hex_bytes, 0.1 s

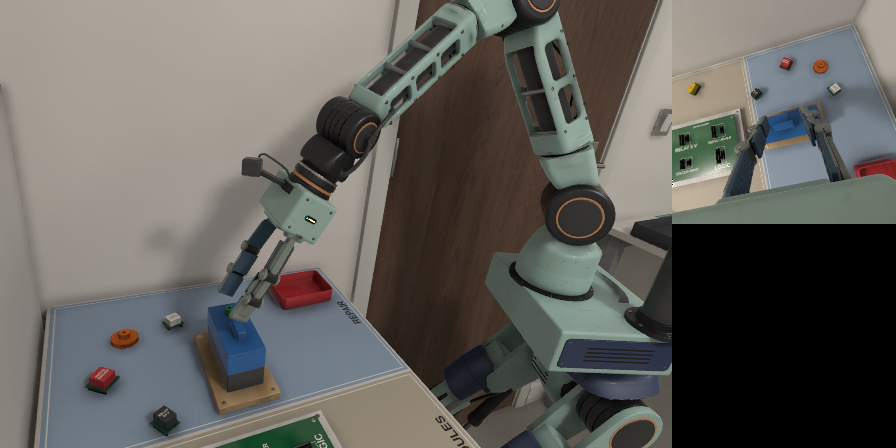R -98 363 548, -46 86 -22, -46 -2 89, 54. Camera 504, 5 40 92, 99 -11 0

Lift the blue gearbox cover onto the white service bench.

7F87E88128037B081C9B9
